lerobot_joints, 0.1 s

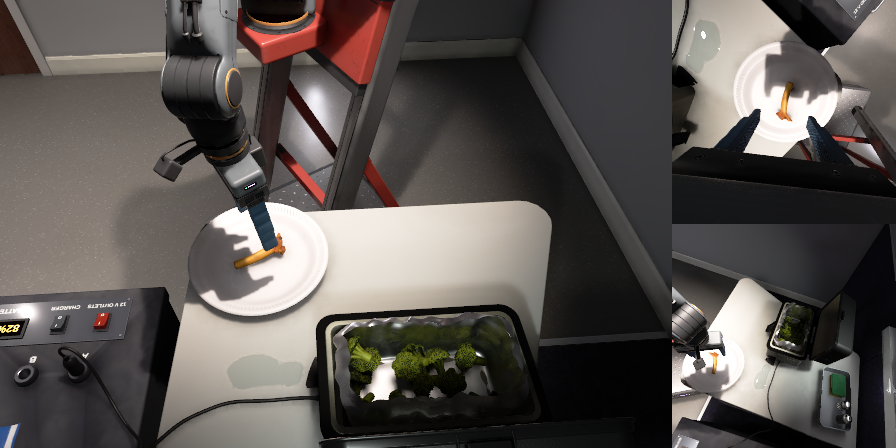R joints -52 23 120 9 42 47, 326 390 101, -12 1 -99, -3 -100 -1, 86. Torso joints 580. Camera 504 909 728, -35 -54 -76, -84 55 0
{"j1.pos": -52.1, "j2.pos": 23.0, "j3.pos": 119.5, "j4.pos": 8.8, "j5.pos": 41.5, "j6.pos": 47.0, "grip.pos": 67, "t1.pos": 580.3}

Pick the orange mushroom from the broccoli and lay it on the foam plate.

{"j1.pos": -52.1, "j2.pos": 20.7, "j3.pos": 118.6, "j4.pos": 8.2, "j5.pos": 45.2, "j6.pos": 47.9, "grip.pos": 99, "t1.pos": 580.3}
